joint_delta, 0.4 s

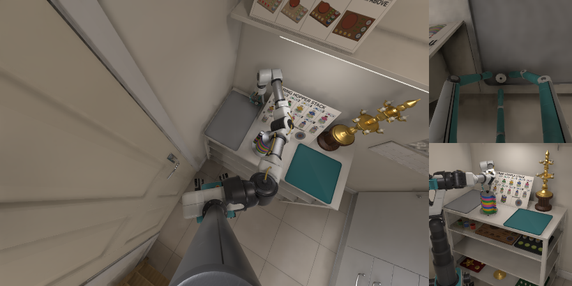R joints 67 40 -45 43 -131 94 158, 682 -475 34, 1 -14 -99, 96 27 -3, 46, tips 0 -29 199, 26 15 200, -25 15 199. Torso joints 394. Base. Camera 46 -19 1032, 33 -5 -94, -17 -99 0

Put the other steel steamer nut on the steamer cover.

R493497500494500489499499t500500500i500500500m500500500 B500500500
